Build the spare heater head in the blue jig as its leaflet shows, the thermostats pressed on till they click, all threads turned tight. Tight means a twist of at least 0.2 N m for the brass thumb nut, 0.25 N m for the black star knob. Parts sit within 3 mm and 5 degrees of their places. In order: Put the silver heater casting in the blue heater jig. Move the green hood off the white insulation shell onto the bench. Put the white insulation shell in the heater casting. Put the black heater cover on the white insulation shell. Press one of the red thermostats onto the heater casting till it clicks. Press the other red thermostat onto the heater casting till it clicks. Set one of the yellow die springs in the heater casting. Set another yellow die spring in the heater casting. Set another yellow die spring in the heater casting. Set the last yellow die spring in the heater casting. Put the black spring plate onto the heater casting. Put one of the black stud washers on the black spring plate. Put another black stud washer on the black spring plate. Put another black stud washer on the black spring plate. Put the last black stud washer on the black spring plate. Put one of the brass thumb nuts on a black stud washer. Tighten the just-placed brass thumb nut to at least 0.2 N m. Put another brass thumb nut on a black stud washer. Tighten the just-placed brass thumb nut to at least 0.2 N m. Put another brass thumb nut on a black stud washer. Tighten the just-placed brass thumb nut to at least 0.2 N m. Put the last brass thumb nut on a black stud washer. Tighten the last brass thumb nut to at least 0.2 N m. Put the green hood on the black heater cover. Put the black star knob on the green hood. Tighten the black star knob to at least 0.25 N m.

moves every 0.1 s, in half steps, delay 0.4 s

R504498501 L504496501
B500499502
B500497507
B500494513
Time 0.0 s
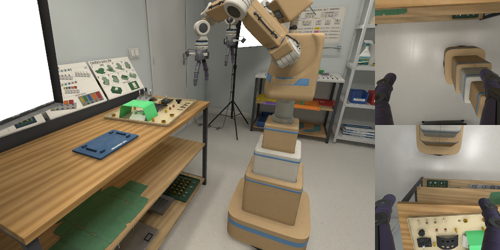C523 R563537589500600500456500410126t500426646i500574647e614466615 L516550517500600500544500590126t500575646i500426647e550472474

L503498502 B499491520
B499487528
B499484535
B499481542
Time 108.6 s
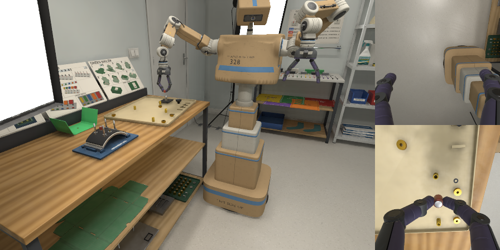C523 R459580595500600500590500457010t500488645i500514646e474482643 L635550509500600500409500542126t500575646i500426647e678472544

B535500500
B538500500
B541500500
B543500500
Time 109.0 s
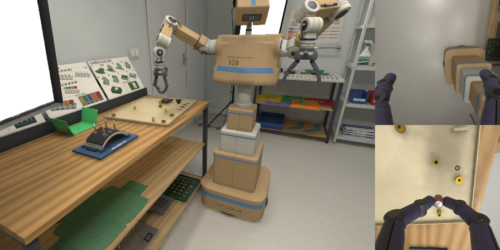C523 R454580584500600500590500457010t500488645i500514646e469482632 L630550498500600500409500542126t500575646i500426647e673472533

B545500500
B546500500
B549500500
B548500500
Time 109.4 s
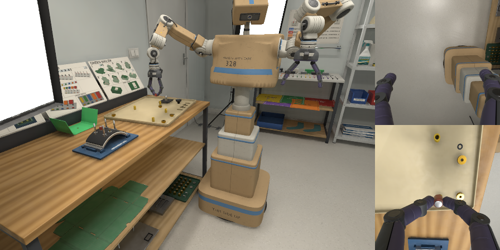C523 R446580568500600500590500457010t500488645i500514646e461482617 L622550482500600500409500542126t500575646i500426647e666472518

B549500500
B549501500
B550501500
B551500500
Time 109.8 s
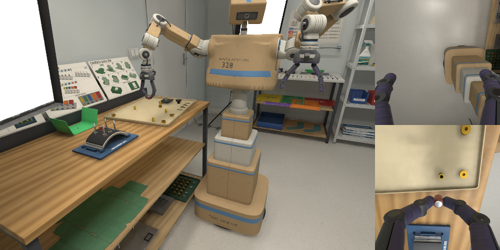C523 R438580550500600500590500457010t500488645i500514646e453482600 L614550464500600500409500542126t500575646i500426647e658472501

B550500500
B548500500
B548500500
B545500500
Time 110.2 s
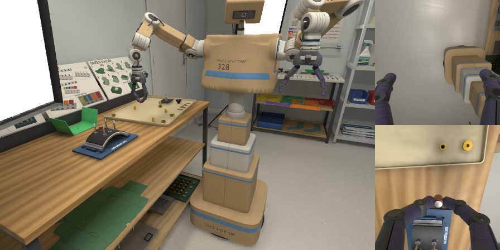C523 R429580531500600500590500457010t500488645i500514646e444482581 L605551445500600501409500542126t500575646i500426647e649472482

B544500500
B542500500
B540500500
B538500500
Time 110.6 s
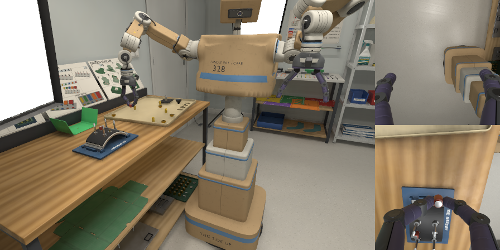C523 R422580516500600500590500457010t500488645i500514646e436482563 L598550430500600500409500542126t500575646i500426647e641472464

B534500500
B531500500
B528500500
B525500500
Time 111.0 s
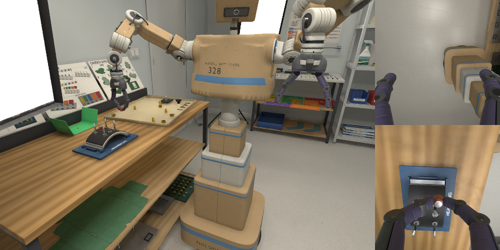C523 R414580499500600500590500457010t500488645i500514646e429482548 L590550413500600501409500542126t500575646i500426647e634472449

B521500500
B517500500
B514500500
B510500500
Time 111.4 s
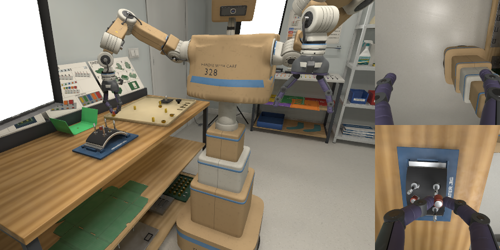C523 R409580489500600500590500457010t500488645i500514646e424482538 L585550403500600500409500542126t500575646i500426647e629472438

B506500500
hold
hold
hold
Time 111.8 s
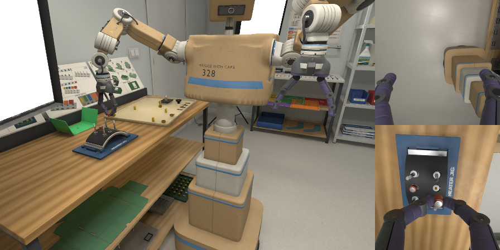C523 R407580484500600500590500457010t500488645i500514646e421482532 L583550398500600500409500542126t500575646i500426647e626472433

R499514502
R496532499
R496550499
R497556500
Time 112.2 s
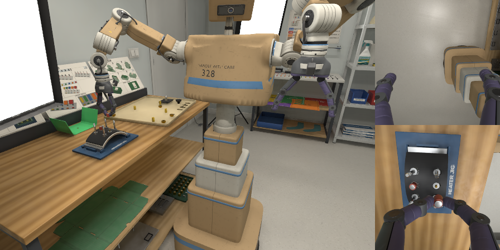C523 R407580484500600500590500457010t500488645i500514646e421482531 L583550398500600500409500542126t500575646i500426647e626472432

R499550502
R500534503
R500516503
hold
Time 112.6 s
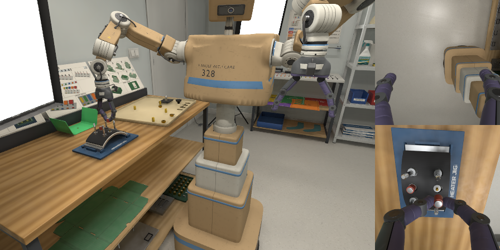C523 R406591483500600500590500457010t500488645i500514646e419488528 L583550398500600500409500542126t500575646i500426647e626472432

hold
hold
hold
hold
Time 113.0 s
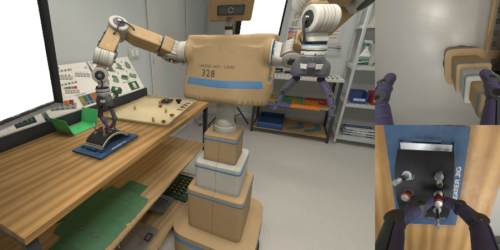C523 R406595484500600500590500457010t500488645i500514646e418491527 L583550398500600500409500542126t500575646i500426647e626472432

R503496500
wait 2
R502496501
hold
Rt500516493i500478490
R500498503500502500500t500526485i500464478
Rt500532480i500456469
R500504503i500455468
R502508501t500526485i500461475
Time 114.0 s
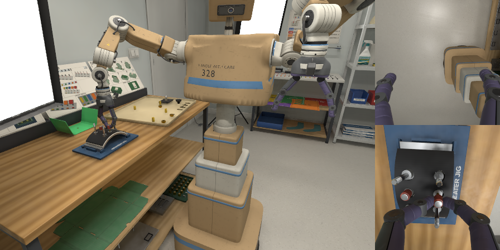C523 R406595483500600500590500457010t500488645i500514646e418490527 L583550398500600500409500542126t500575646i500426647e626472432

R503508502t500521489i500468482
R503508502t500515493i500476489
R502508501t500514494i500477490
R502508501
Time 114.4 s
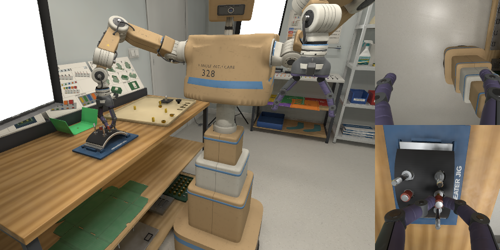C523 R405596483500600500590500456008t500489645i500514646e418491526 L583550398500600500409500542126t500575646i500426647e626472432

R502510501
R502510501
R502508501t500517492i500474488
R502510501t500520489i500470484
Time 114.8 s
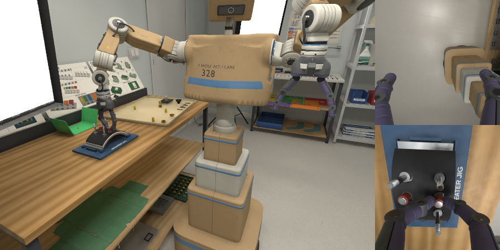C523 R405599483500600500590500456009t500488645i500515646e418493526 L583550398500600500409500542126t500575646i500426647e626472432

Rt500523487i500466480
Rt500526485i500463477
Rt500527483i500460473
Rt500530481i500457469
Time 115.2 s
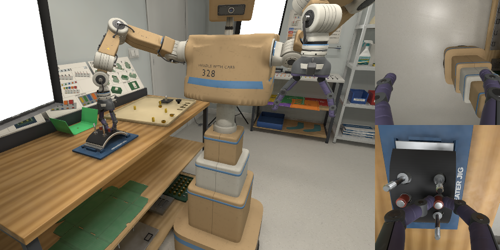C523 R406600484500600500590500456007t500489645i500513645e417493525 L583550398500600500409500542126t500575646i500426647e626472432

hold
R500504497
R500506497
hold
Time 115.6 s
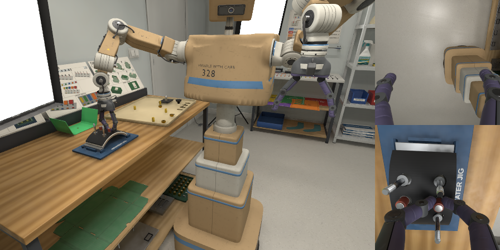C523 R406600484500600500590500456005t500491644i500513645e417494525 L583550398500600500409500542126t500575646i500426647e626472432

hold
R500508497
R500510497
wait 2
R500506497
R500502497
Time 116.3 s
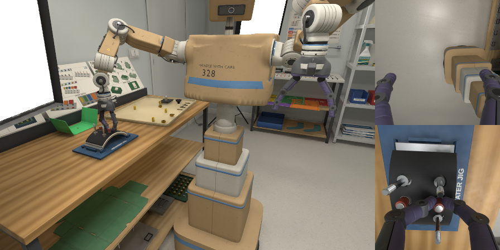C523 R406600484500600500590500456005t500491644i500513645e417494525 L583550398500600500409500542126t500575646i500426647e625472432

hold
hold
R500492497
R497482498
R496474499
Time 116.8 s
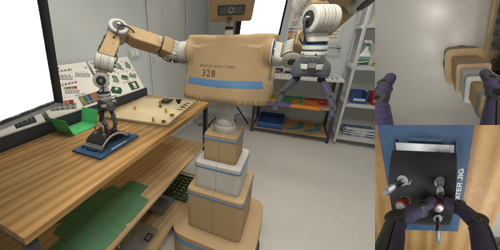C523 R406600484500600501590500456005t500491644i500513645e417494525 L583550398500600500409500542126t500575646i500426647e625472432

R496472499
R498482503
Rt500522486
hold
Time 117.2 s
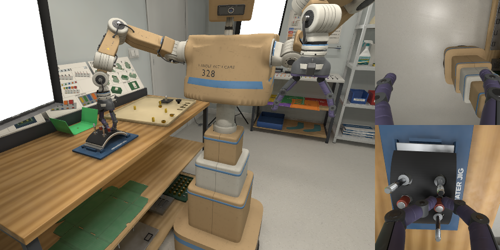C523 R405597484500600500590500456000t500498641i500507643e418492526 L583550398500600500409500542126t500575646i500426647e626472432

Rt500494505i500501503
hold
Rt500496504
Rt500501502i500497501
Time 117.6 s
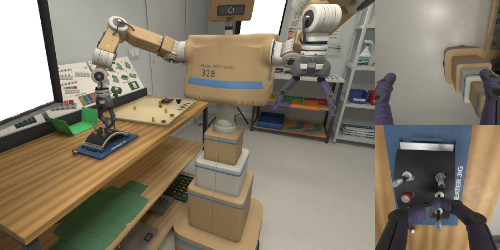C523 R405596484500600500590500456000t500498641i500508643e418491527 L583550398500600500409500542126t500575646i500426647e626472432

Ri500496501
Ri500495500
Rt500514493i500479489
Rt500510495i500485493
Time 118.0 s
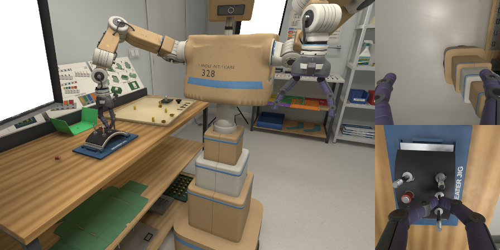C523 R405596484500600500590500456000t500494646i500509647e418491527 L583550398500600500409500542126t500575646i500426647e626472432

Rt500504498i500494497
Rt500503499i500495498
Rt500503498
R502488501t500503498
R502472501t500503498i500495497
R501454506500504500500
R495442514500512500500
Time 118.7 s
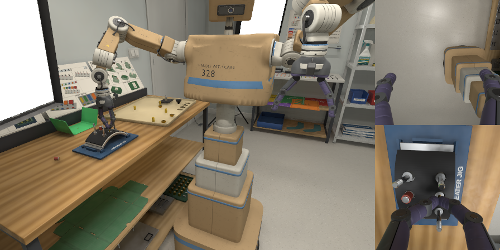C523 R405596484500600500590500456000t500494646i500507647e418491527 L583550398500600500409500542126t500575646i500426647e626472432

R484440528500526500500t500501499i500497498
R471452546500548500500t500494500i500504500
R460468560500564500500t500485500i500512500
R455482571501574498500t500483500i500515500
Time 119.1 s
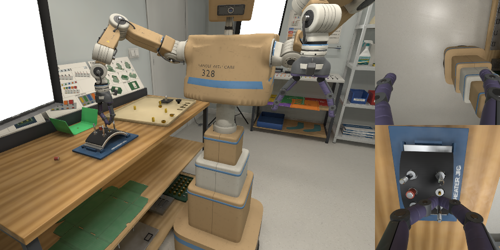C523 R404586485500600500587500451000t500494646i500507647e419487530 L583550398500600500409500542126t500575646i500426647e626472432

R453490573503576500500t500488500
R455494571502574501500t500495500
R462496561502564501500
R473498547502550501500
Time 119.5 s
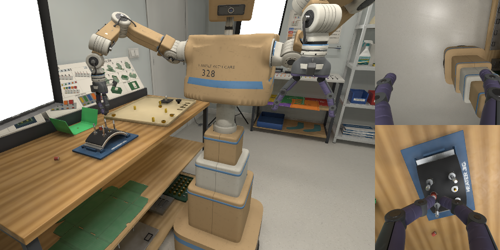C523 R397581496500600499562499422017t500482646i500516646e417486542 L583550398500600500409500542126t500575646i500426647e626472432

R484498528502530501500t500501500
R493496512i500499500
hold
R503496502
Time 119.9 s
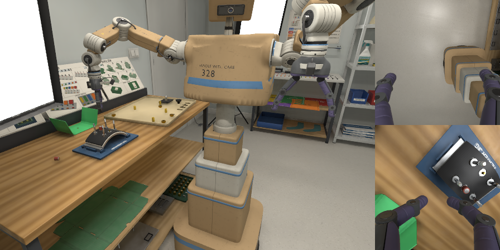C523 R388581509500600500518500402029t500477646i500523646e416490551 L583550398500600500409500542126t500575646i500426647e626472432

hold
B501500500
B505500500
B511500500
B518500500
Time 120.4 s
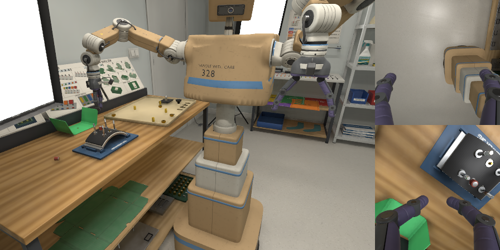C523 R387581510500600500515500401027t500478646i500522646e416491552 L583550398500600500409500542126t500575646i500426647e626472432

B525500500
B530500500
B535500500
B539500500
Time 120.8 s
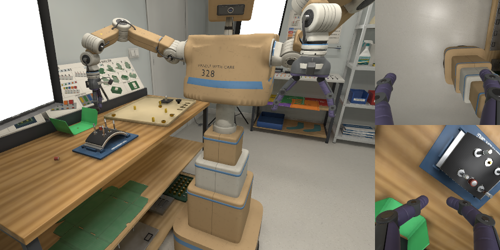C523 R386581507500600500516500401027t500478646i500522646e414491548 L582550396500600500409500542126t500575646i500426647e624472428

B542500499
B546500499
B547500500
B549500500
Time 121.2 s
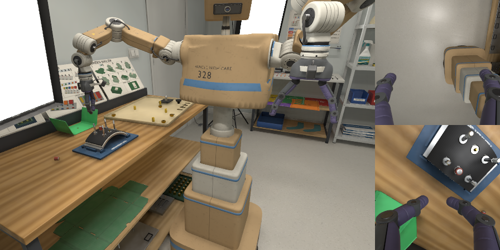C523 R379581493500600500516500401027t500478646i500522646e408491536 L575550382500600500409500542126t500575646i500426647e618472415

B548500500
B546500499
B543500499
B541500500
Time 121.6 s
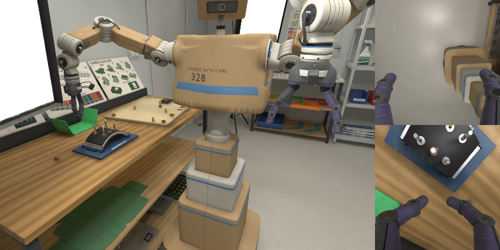C523 R371581476500600500515500401027t500478646i500522646e400491518 L566550364500600500410500543126t500575646i500426647e609472398

B537500500
B533500500
B527500500
B520500500
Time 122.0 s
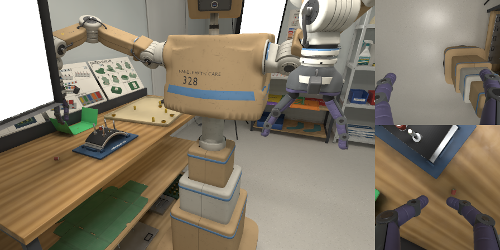C523 R364581462500600500515500401027t500478646i500522646e392491503 L559550350500600500410500543126t500575646i500426647e602472382

B513500500
B507500500
hold
hold
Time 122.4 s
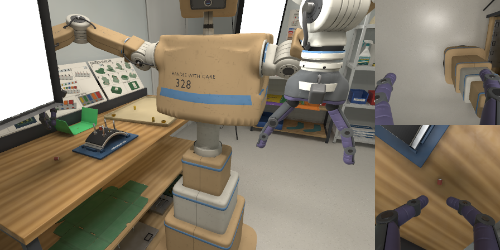C523 R358581449500600500515500401027t500478646i500522646e387491492 L553550337500600501410500543126t500575646i500426647e597472371

R503500502
R506518502500502510500
R508538503498504519500
R511556506498506526500
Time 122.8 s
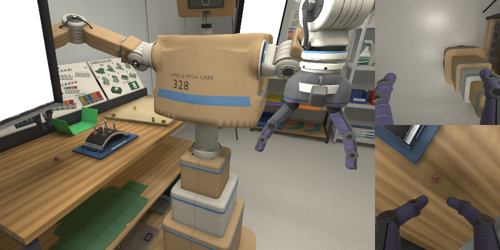C523 R358581448500600500515500401027t500478646i500522646e386491491 L553550336500600500410500543126t500575646i500426647e596472369

R512566507497506530500
R515572506495506534500
R514572505495506534500
R511572506495506531500
